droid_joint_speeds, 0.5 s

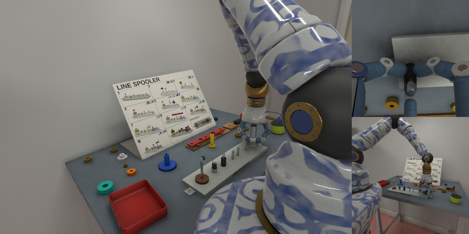R joints 45 44 -36 113 43 38 -142, 179 -409 821, 1 0 -100, 84 54 1, 11, tips 0 -14 132, 12 6 132, -11 6 132. Torso joints 530. Base. Camera 131 288 1185, 43 -83 -35, -90 -43 -8

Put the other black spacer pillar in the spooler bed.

[-0.04, -0.06, -0.05, 0.01, -0.05, 0.05, 0.04, 0.89, 0.000, -0.016, 0.006, 0.021, 0.012, 0.010, -0.019, 0.013, 0.009, 0.000, 0.000, 0.000, 0.000]
